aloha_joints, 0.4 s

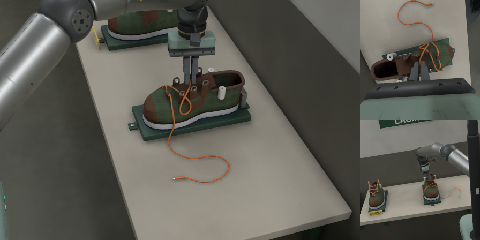R joints -38 60 -14 50 4 78 129, 624 333 142, -3 -18 -98, -98 18 0, 5. Torso joints 533. Camera 235 -607 932, 27 68 -68, 95 -32 5
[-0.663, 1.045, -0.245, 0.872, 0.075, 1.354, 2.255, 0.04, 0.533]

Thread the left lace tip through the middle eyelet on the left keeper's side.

[-0.625, 1.004, -0.174, 0.948, 0.106, 1.225, 2.082, 0.00, 0.533]
